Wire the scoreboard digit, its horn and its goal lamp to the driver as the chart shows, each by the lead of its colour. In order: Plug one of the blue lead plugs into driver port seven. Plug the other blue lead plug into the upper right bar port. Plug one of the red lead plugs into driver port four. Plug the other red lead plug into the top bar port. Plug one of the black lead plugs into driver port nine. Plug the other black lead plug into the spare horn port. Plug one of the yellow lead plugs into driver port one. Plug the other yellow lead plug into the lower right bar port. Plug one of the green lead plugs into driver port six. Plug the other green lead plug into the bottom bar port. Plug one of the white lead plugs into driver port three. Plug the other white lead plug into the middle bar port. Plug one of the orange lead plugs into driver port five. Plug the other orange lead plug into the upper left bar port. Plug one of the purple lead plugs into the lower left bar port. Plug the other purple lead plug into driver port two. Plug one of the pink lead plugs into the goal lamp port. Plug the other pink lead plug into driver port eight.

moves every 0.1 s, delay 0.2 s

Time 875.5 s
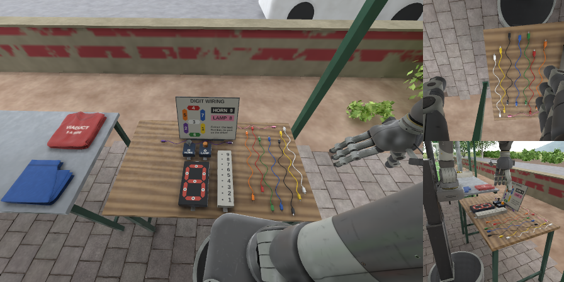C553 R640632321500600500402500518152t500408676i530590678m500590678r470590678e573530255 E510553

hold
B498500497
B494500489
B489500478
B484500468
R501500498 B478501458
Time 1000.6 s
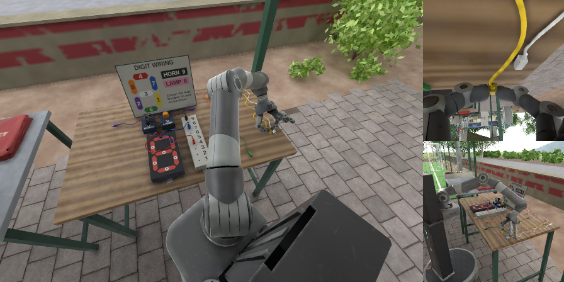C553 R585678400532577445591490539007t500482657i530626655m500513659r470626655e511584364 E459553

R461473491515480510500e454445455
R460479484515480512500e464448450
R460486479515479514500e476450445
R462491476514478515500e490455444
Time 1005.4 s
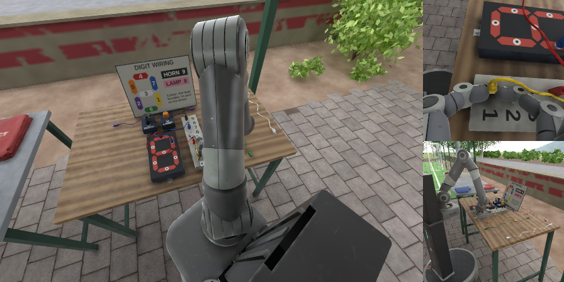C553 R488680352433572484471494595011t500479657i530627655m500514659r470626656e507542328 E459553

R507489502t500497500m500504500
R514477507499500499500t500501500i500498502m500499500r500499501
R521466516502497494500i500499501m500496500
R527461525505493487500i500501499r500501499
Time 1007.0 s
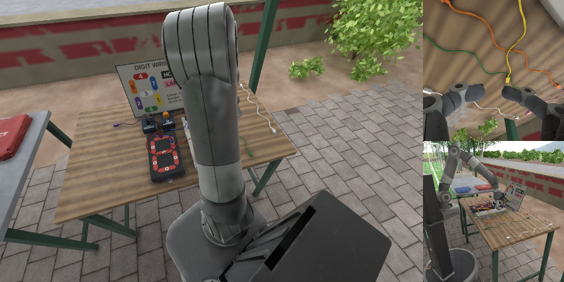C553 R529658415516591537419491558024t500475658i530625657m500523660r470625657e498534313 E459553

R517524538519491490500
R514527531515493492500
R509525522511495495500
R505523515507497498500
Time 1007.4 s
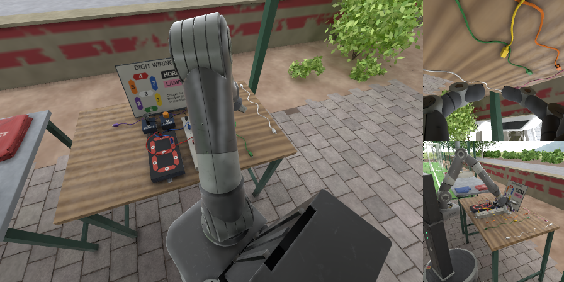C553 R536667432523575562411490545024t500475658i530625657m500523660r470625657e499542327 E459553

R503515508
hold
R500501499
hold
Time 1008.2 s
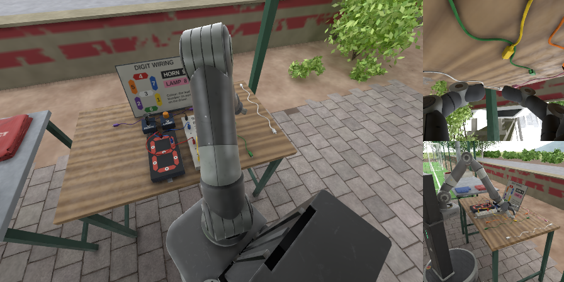C553 R538674437522571567410489542024t500475658i530625657m500523660r470625657e500547335 E459553

R489514506500513499500e454522510
R488517507500515499500e440531510
R488519507500516499500
R490518506501511499500
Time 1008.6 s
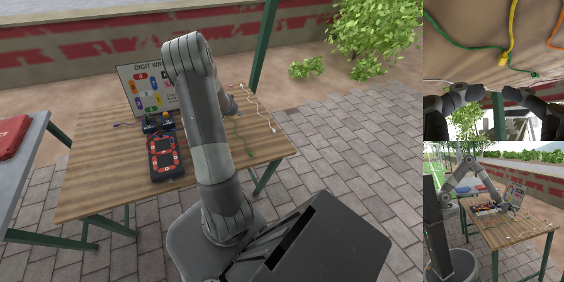C553 R534680440533571562418489556024t500475658i530625657m500523660r470625657e483556339 E459553

R492517505501505499500
R497516502
R497515501
R498512501
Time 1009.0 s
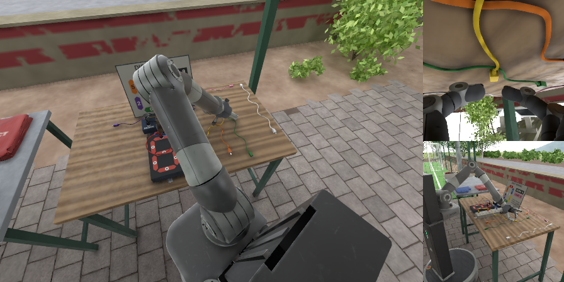C553 R531688442540570559424489565024t500475658i530625657m500523660r470625657e468568342 E459553

R500509500
R500506500
hold
hold
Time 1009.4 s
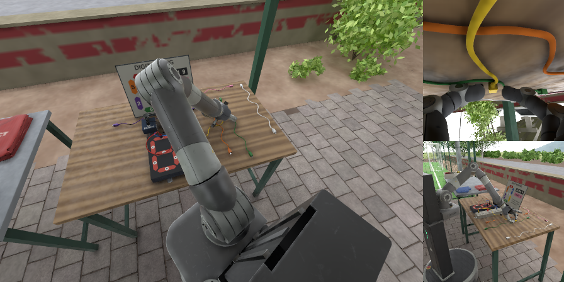C553 R530691442540570559425488565024t500475658i530626656m500523660r470625657e469570344 E459553

Rt500504500m500495500
hold
Rm500495500
Rt500504500m500495500
Rt500504500m500495500
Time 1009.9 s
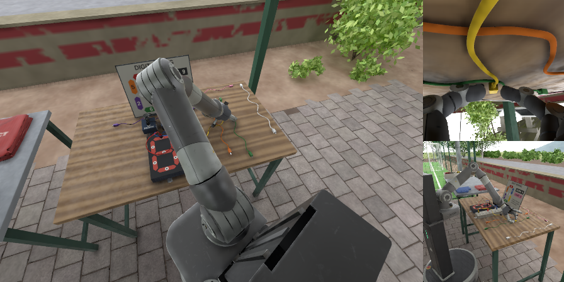C553 R531691442540570559425488565018t500477658i530626656m500519660r470625657e469570344 E459553

Rm500495500
Rt500504500m500495500
Rt500506497i500497503m500490495r500498502
Rt500515490i500494506m500476484r500494505
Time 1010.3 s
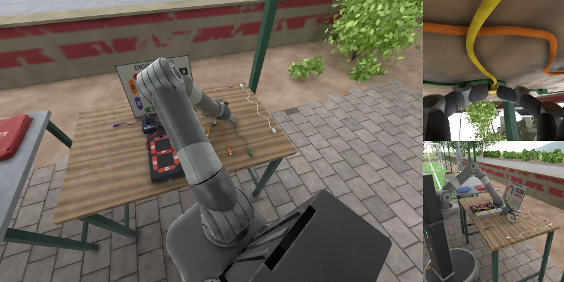C553 R531691442540570559424488564010t500480659i530626656m500514661r470625657e469570344 E459553

Rt500524484i500493506m500465472r500493506
Rt500524483i500493506m500464471r500493506
Rt500524484i500493506r500492506
Ri500493506r500492506
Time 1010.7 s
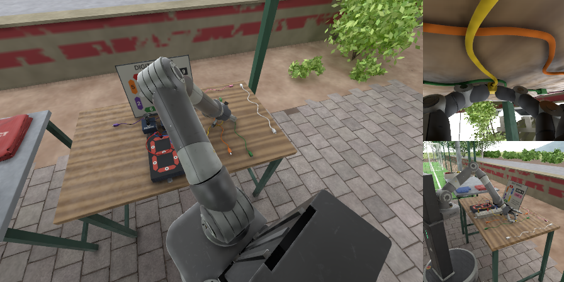C553 R530691442539570560424487564007t500482657i530624658m500512659r470619662e470569344 E459553

Rt500524484i500493506r500492506
Rr500492505
Ri500503497r500511491
Rr500514488
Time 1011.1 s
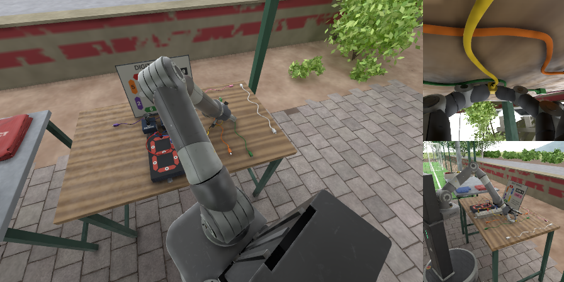C553 R530691442539570560424487564007t500482658i530623658m500513660r470609669e471569344 E459553

Rr500517486
hold
Rm500463471
hold
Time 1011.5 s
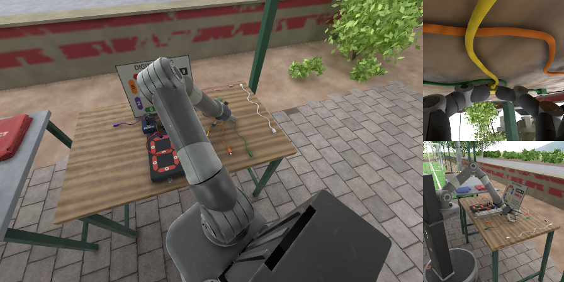C553 R530692442540570560424488564007t500483658i530626655m500513660r470625656e470570344 E460553

hold
hold
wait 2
R496492494
R491479488498500500500
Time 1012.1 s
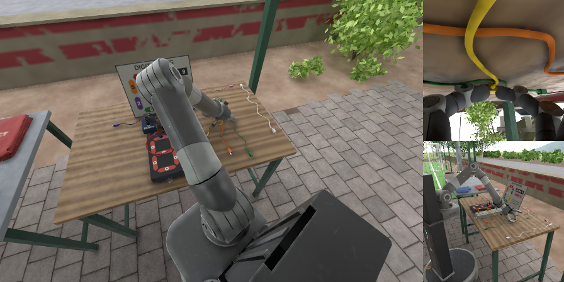C553 R530692442540570559424488564007t500483658i530627655m500513660r470626655e469570344 E459553

R486465483495502503500
R484458479491504506500
R481453476488505509500
R480451472486507512500e497473464
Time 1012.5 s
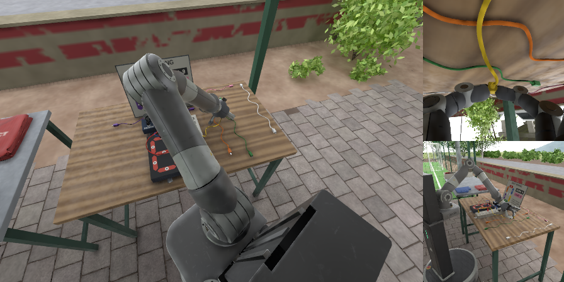C553 R525678435537576553427489567007t500482658i530627655m500513660r470626655e465560332 E459553

R480452468485508514500e505474468
R479455466484508516500e514475473
R479458463483509517500e522475478
R479461460483509518500e527476481
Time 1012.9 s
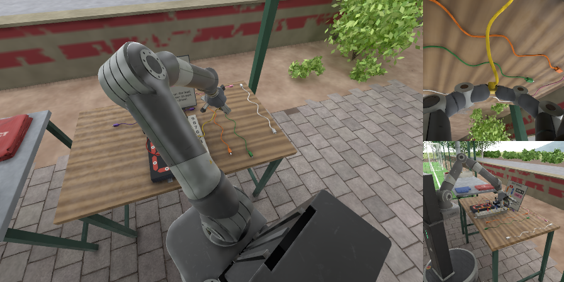C553 R515658421524592532436490576007t500482658i530627655m500513660r470626655e467548317 E460553

R480468455483509520500e530478482
R480476451484510521500e532479482
R480486447485510522500e533481482
R480494445486510523500e533484483
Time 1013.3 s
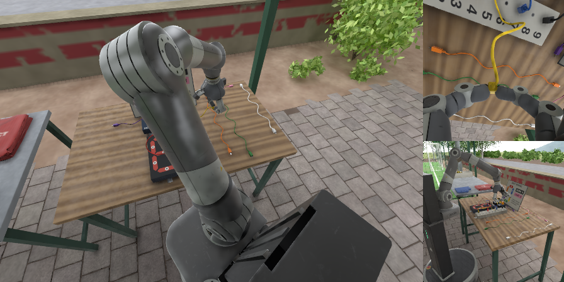C553 R505644400498600509450492586007t500482658i530627655m500513660r470626655e480537307 E460553

R478504446487510523500
R474512448488509522500
R469520453489508522500
R466526460491508521500
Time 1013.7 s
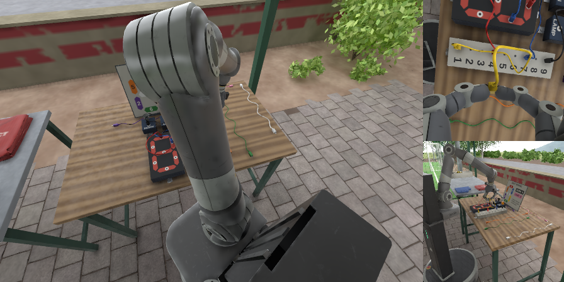C553 R494645376465594494466494594007t500482658i530627655m500513660r470626655e494531299 E459553

R466531469493508518500e490507517
R468532476494507516500e481511526
R471530483496506513500e481514529
R476527489497504510500
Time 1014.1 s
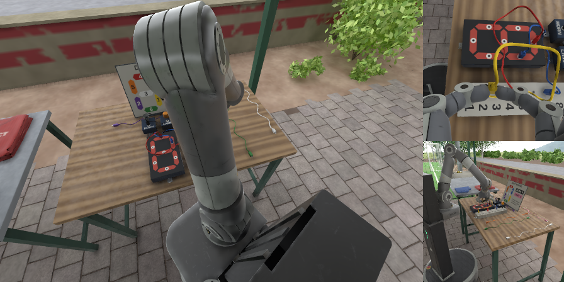C553 R478657362440579490478496598007t500482658i530627655m500513660r470626655e491533305 E459553

R481522492498503507500
R486517495499502504500
R493509498
R498503499
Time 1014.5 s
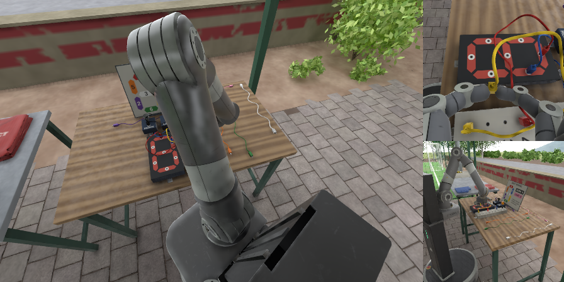C553 R469667358431572490483497599007t500482658i530627655m500513660r470626655e485539314 E460553

hold
hold
hold
hold
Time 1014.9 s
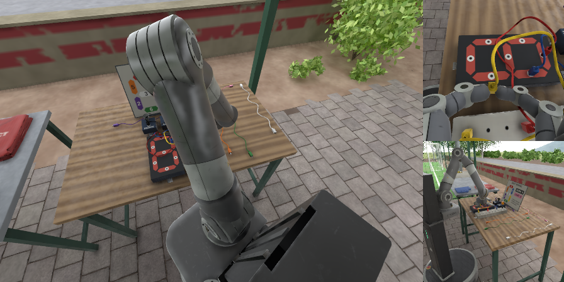C553 R468668358431572491483497599007t500482658i530627655m500513660r470626655e484539315 E459553

hold
hold
R494502499
R488505498500500501500
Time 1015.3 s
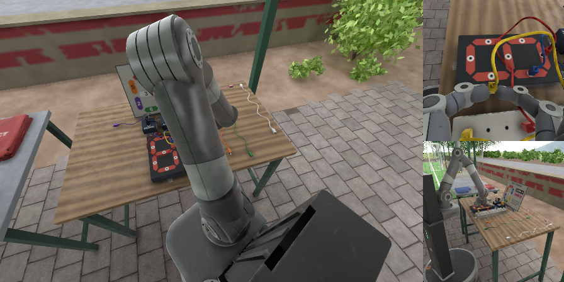C553 R468668358431572491483497599007t500482658i530627655m500513660r470626655e484539315 E459553

R483509497
R482511497
R484512497
R488512497
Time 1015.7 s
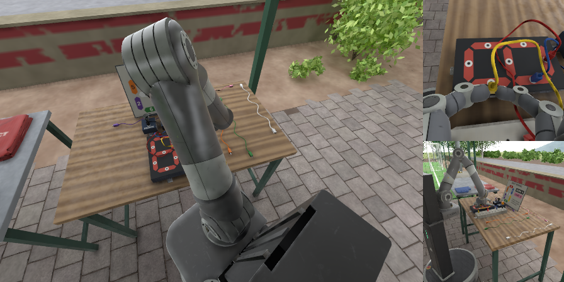C553 R462672357430571490483497599007t500482658i530627655m500513660r470626655e481541316 E459553

R493511498
R497509499
R499508500
R500507500
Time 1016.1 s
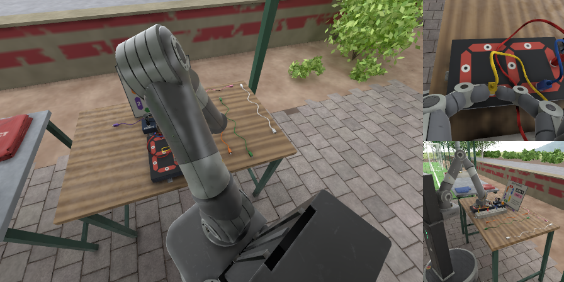C553 R458677356431571491483497599007t500482658i530627655m500513660r470626655e477544319 E459553

R500507501
R499508500
R499509500
R499510500
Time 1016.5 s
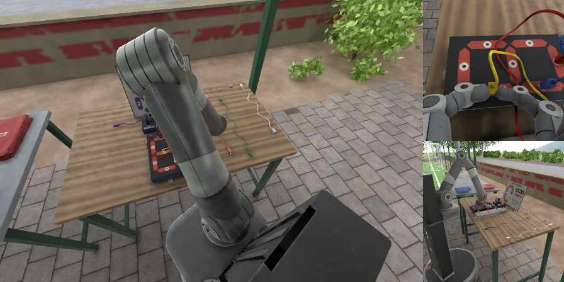C553 R458679357430571491483496599007t500482658i530627655m500513660r470626655e476546321 E459553

R498509500
hold
hold
Rt500520487i500498502m500466475r500498502
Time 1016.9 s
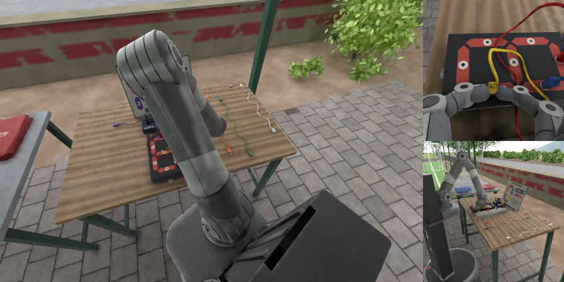C553 R457680357431571491484496599007t500482658i530627655m500513660r470626655e475546322 E459553

R499503500t500492501m500506499e496504502
R500501500t500490501m500514500
R500500500t500490501m500516500r500498502
R501497500m500513501
R507488502t500499500m500502501
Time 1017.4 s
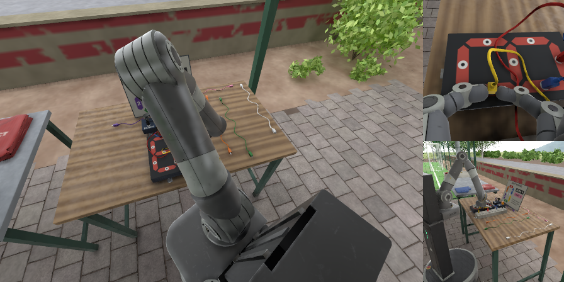C553 R458680356431572491483496599019t500477658i530625657m500520659r470625656e475546321 E460553

R514477504500501501500t500502500m500497501
R521467509500504501500
R526461514500507500500m500497500r500501499
R530461523500510500500e525482478
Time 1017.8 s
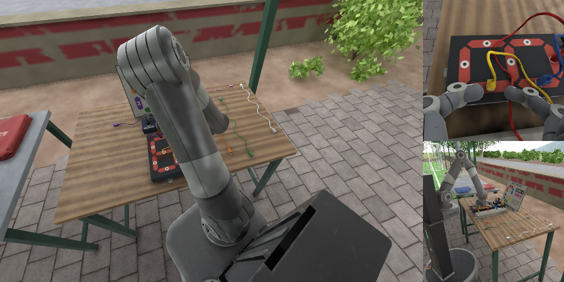C553 R462673358430571492485496599027t500474658i530625657m500525660r470623658e482540316 E460553

R533463531500512500500e520488485
R534470539500514500500e514494495
R533477544501515500500e506501505
R531484548501516500500e499506514
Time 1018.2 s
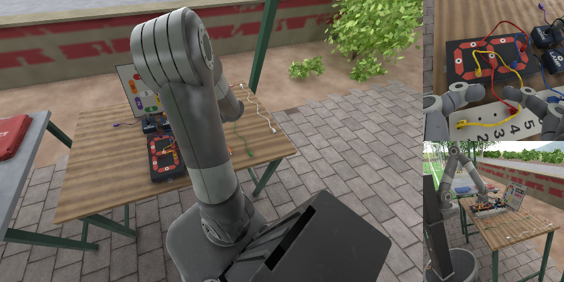C553 R476656370430571505502496600024t500475658i530625657m500523660r470624657e491534309 E460553

R529490551501517500500e494510520
R528495553502518500500e491513524
R527498554502519500500e489516525
R526500554502520500500e488518526
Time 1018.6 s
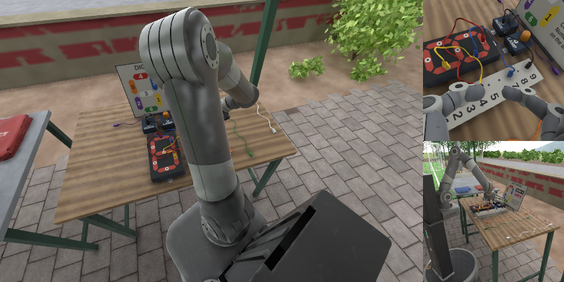C553 R490649392433571522527495596024t500475658i530625657m500523660r470624657e489538317 E459553

R525501555502520500500
R525501555502520499500
R525502555502521499500
R524505555502520499500
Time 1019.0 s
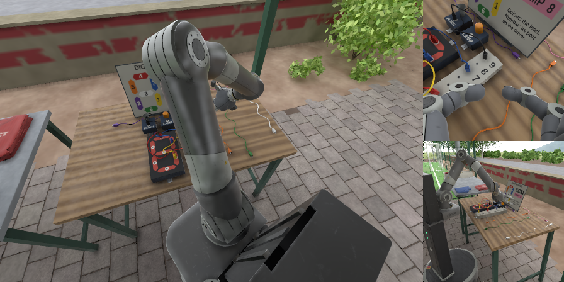C553 R503649416443571542553494584024t500475658i530625657m500523660r470624657e485547329 E460553

R523509555502520499500e483531527
R521514555502520499500e481536528
R517520553502518498500e483539528
R514528551502517498500
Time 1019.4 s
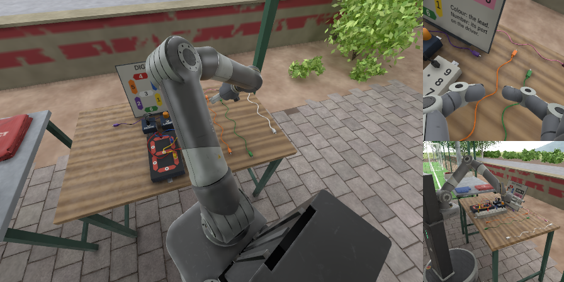C553 R514652441458571557576493565024t500475658i530625657m500523660r470624657e479561342 E459553

R512535548502517499500
R507539542502515499500
R503540534502513499500
R501538526502511499500
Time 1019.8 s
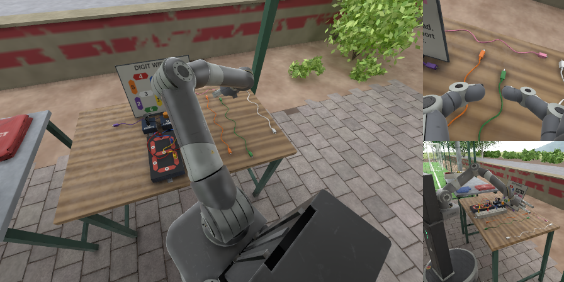C553 R521665464474571566589491544024t500475658i530625657m500523660r470624657e475579354 E459553

R499534520501508499500e491534510
R498528514501505499500e493527507
R497522510501503499500
R498513505
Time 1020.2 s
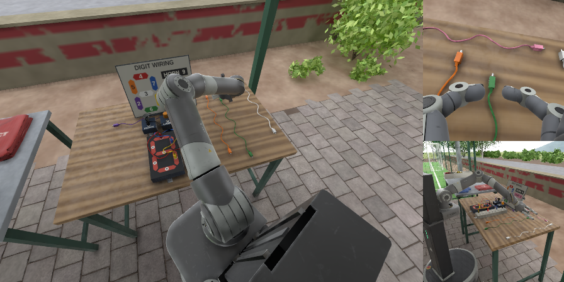C553 R522680475484571569594490532024t500475658i530625657m500523660r470624657e473593359 E459553

hold
hold
hold
R499505502500501500500
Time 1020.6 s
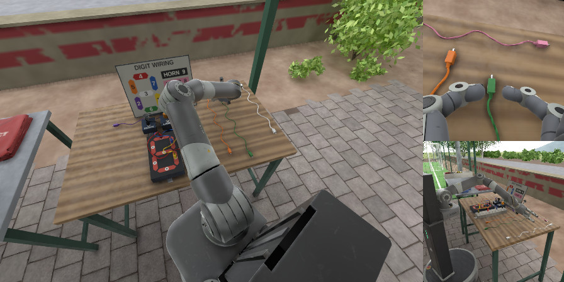C553 R521684477486570570595489530024t500475658i530625657m500523660r470624657e473596360 E459553

R499510505
R499513506500501500500
R500513505
R500511503
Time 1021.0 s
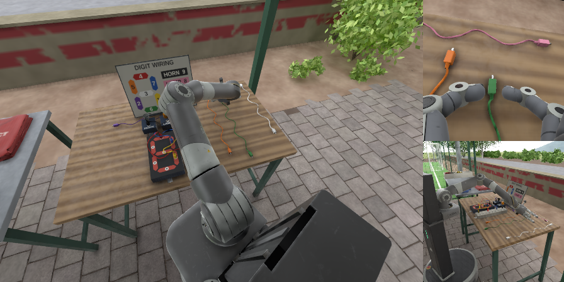C553 R521688478487570570595489529024t500475658i530625657m500523660r470624657e473599361 E460553

R500510501
R500505501
hold
R500502500500501500500
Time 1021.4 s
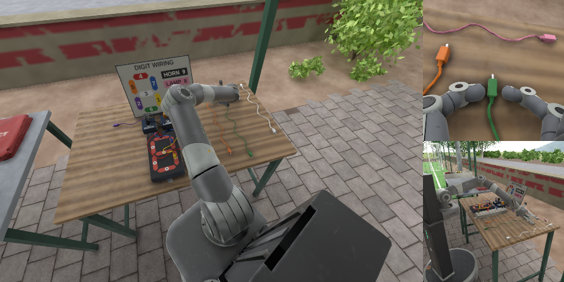C553 R521692480487570570595489528024t500475658i530625657m500523660r470625656e474601362 E459553

hold
R500502500500500500500t500499500
Rt500502500m500496500
Rt500503500m500495500
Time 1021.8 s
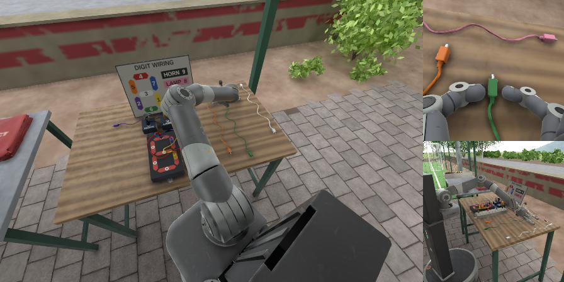C553 R521692480488570570595489528024t500476658i530625657m500523660r470625656e473601362 E460553

Rt500504500m500495500
Rt500504500m500495500
Rm500495500
Rt500503500m500495500
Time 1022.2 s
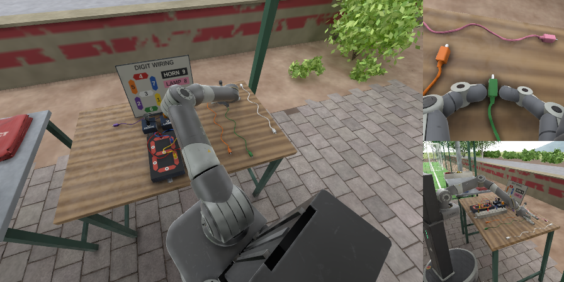C553 R521692480488570570595489528015t500479657i530625657m500518660r470625656e473601362 E459553

Rt500503500m500495500
Rt500503499i500499501m500494497r500498502
Rt500511493i500494505m500480487r500494505
Rt500520487i500493506m500469475r500493506
Rt500522485i500492506m500466472r500493506
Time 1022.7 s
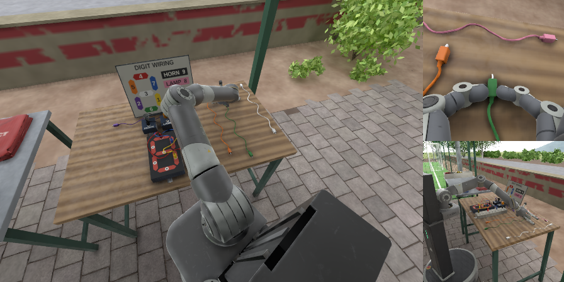C553 R521692480488570570595489528009t500481658i530624657m500514660r470625656e473601362 E459553

Rt500523485i500492506m500466473r500493506
Ri500492506r500492506
Ri500492505m500465473
Ri500492505r500492506
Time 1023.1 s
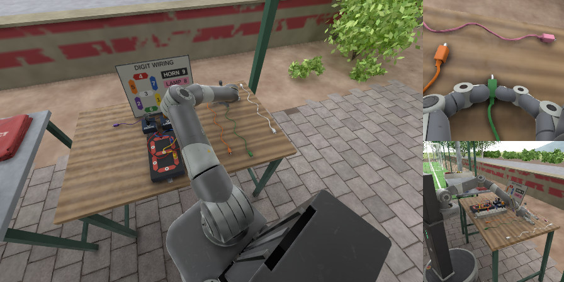C553 R521692480489570570595488528007t500482657i530615665m500513659r470623658e473601361 E459553

Ri500509493r500505495
Ri500517487r500510491
Rr500511490
Ri500510492
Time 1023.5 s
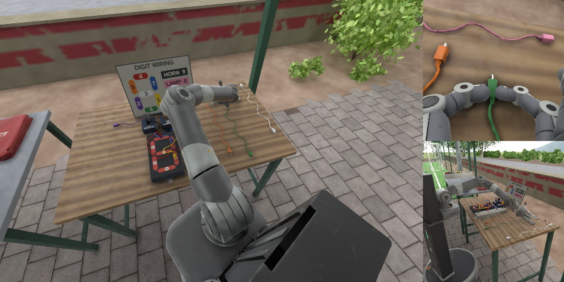C553 R521692480489570570595488528007t500482657i530613666m500513659r470623658e473601361 E459553

Rr500498502
Rr500495505
Rr500494505
hold
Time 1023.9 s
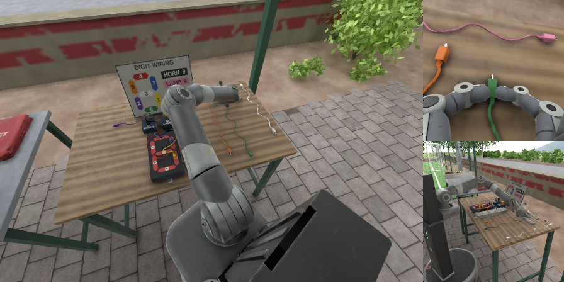C553 R521692480488570570595489528007t500482657i530627655m500513659r470631651e473601362 E459553

hold
hold
R501490493r500501500
R501478486498501500500r500497503
R499466478492505499500r500500501e485472483
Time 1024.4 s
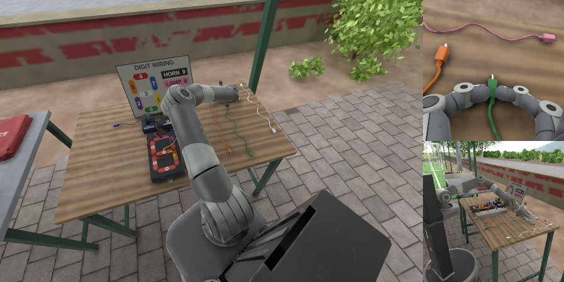C553 R521692479488570570595489528007t500482657i530627655m500513659r470625655e473600361 E459553

R494460473486510498500e477472477
R487459469483512497500e471478473
R481461466482513497500e470486474
R473465464481514498500e472490475
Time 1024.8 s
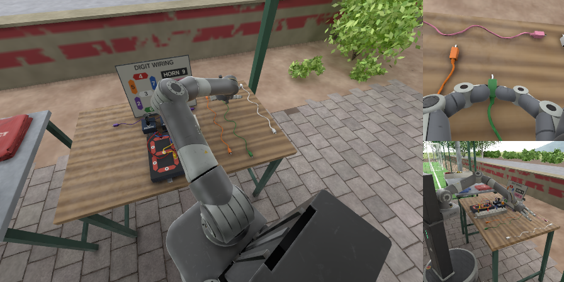C553 R519676469495579561598491519007t500482657i530627655m500513659r470626656e463588352 E460553

R465470463480514499500e475496478
R459477463479514500500e481501484
R455484465478514501500e488502490
R453488466478514502500e494501495
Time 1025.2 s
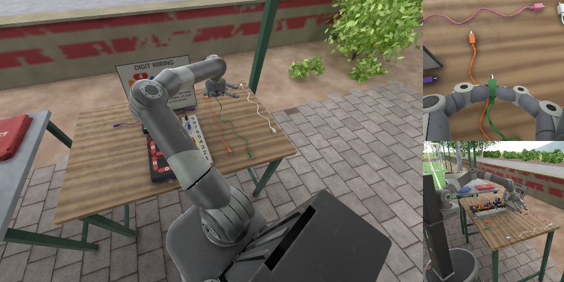C553 R506662452507593536600492501007t500482657i530627655m500513659r470626656e452585341 E459553

R452491465479514503500e497500498
R454494462479512504500e501497499
R457496460478509505500e505495501
R465499457476502506500e510492505
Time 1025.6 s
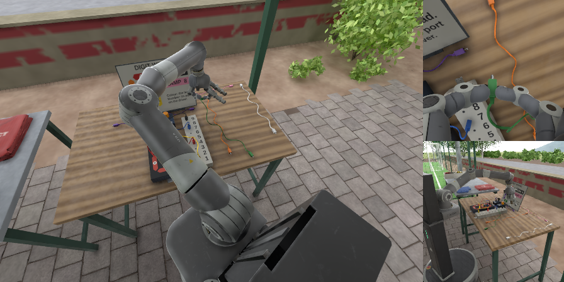C553 R485658436507600505598494482007t500482657i530627655m500513659r470626656e449585338 E459553

R472503454474494506500
R485507457474487505500
R497510461474483503500
R504512467476482502500
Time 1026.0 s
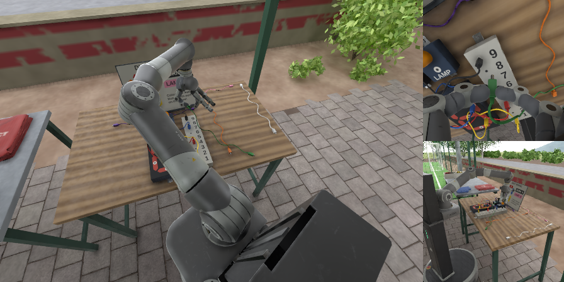C553 R471658416501596471599495485007t500482657i530627655m500513659r470626656e453581340 E459553

R506514473479482500500
R505514478482484499500
R504515482485486498500
R503515487489490498500
